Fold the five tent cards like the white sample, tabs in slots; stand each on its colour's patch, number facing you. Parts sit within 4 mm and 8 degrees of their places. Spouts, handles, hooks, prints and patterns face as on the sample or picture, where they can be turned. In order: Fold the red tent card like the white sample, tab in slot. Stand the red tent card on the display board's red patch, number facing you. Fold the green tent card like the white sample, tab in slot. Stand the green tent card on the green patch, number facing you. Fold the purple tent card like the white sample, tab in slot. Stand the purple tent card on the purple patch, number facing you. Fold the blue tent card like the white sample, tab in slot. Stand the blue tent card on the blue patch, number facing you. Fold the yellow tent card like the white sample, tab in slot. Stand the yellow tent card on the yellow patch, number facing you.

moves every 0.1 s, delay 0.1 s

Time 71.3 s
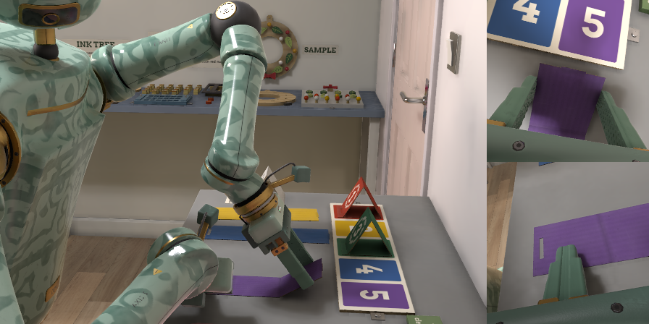C517 R485625491508556582600500491000e443605385 L527621493560580495491500400068e497527548

L491493500498500479500
L492495500499500484500
L497499500500500496500
L501502500501500507511e502498509
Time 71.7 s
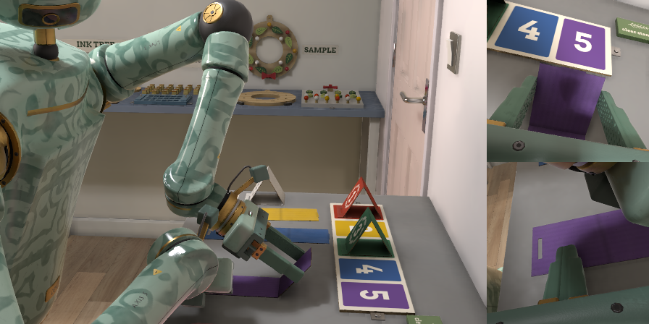C517 R485625491508556582600500491000e443605385 L524618493581559492491500400068e493526534

L505505500503500516500
L508506500503499521500
L507508501502499523500
L507507500502500524500
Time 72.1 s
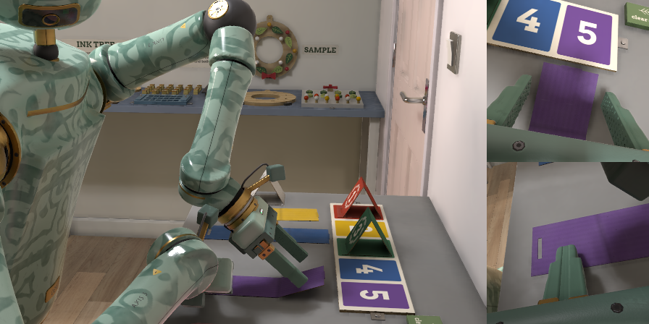C517 R485625491508556582600500491000e443605385 L525619493572569494491501400079e496526543

L507503500502500525500
L509498500502500526500
L510490500502498527500
L511483499501494527460
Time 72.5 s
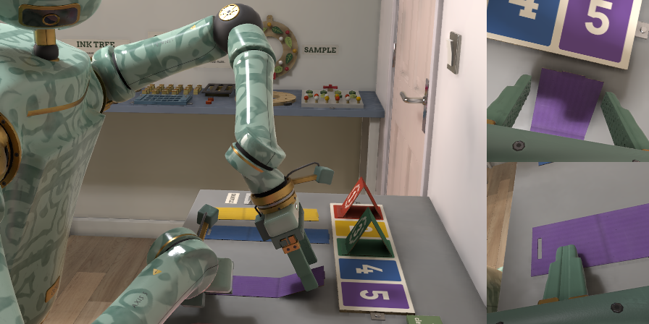C517 R485625491508556582600500490000e443605385 L529621493537593497491501400079e499530553

L508485498499485520460
L506491498498475513460
L505497499498467507468
L505499500499463504500
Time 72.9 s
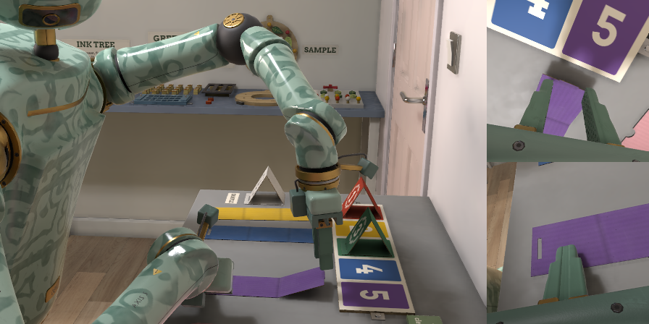C517 R485625491508556582600500491000e443605385 L533615492507600500515499401022e500534552

L505499500499462503500
L505500500499462502500
L505502499499462502500
L506503499499462502500
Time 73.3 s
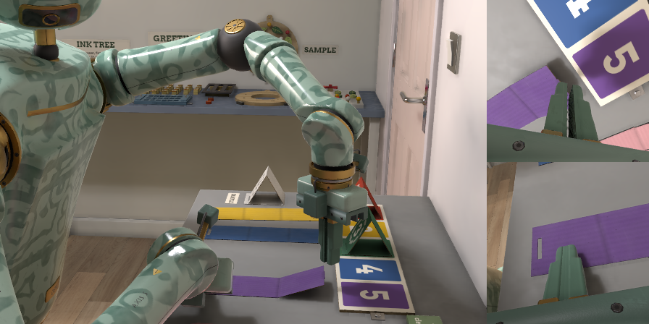C517 R485625491508556582600500491000e443605385 L536615492502600501567499425004e500536550

L506506500500463501500e500504494
L506508500500465500500e500503493
L505507499500472499500e500503495
L503505500500481500500e501504497
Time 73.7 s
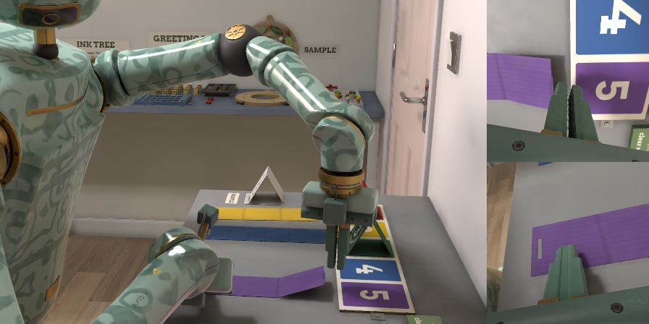C517 R485625491508556582600499491000e443605385 L539618492500600500596500473004e501538547

L502502500500491500500
L501500500
L500499500500500500500
hold
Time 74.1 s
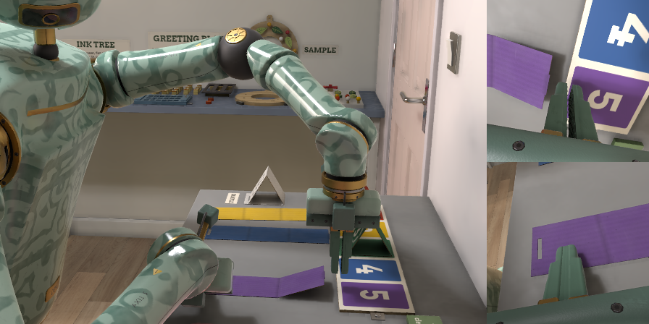C517 R485625491508556582600500491000e443605385 L540619492499600500600501491004e501539546

L500501501
L498507501
L495513501
L494512501
L493506501500500499500
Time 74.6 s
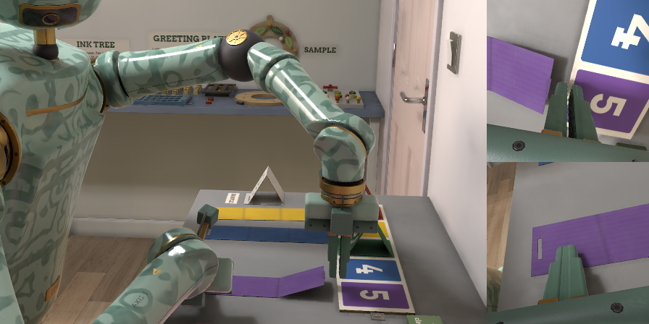C517 R485625491508556582600500491000e443605385 L539621492500600500600500491004e501541547

L491494501
L489482501
L481477501
L476476502
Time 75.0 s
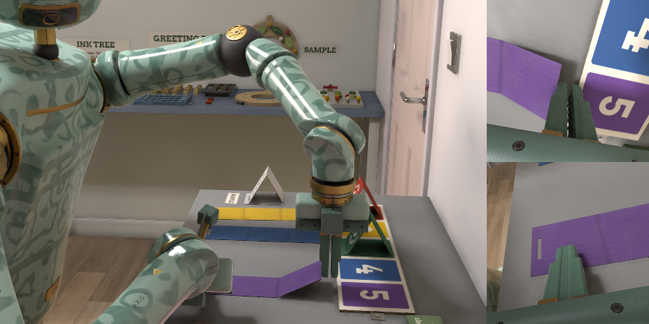C517 R485625491508556582600500491000e443605385 L535620492501600500600499491004e501537549

L473474502
L473472502
L472473503
L470475503500500501538
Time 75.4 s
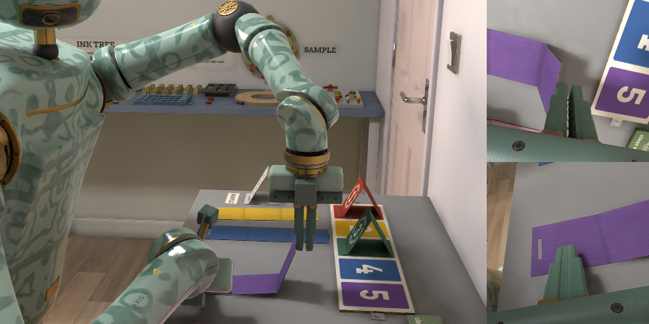C517 R485625491508556582600500491000e443605385 L525610493501600500600499491004e498527555

L468477503
L467480503500500500540
L463490504500500500529
L461502504500500501527
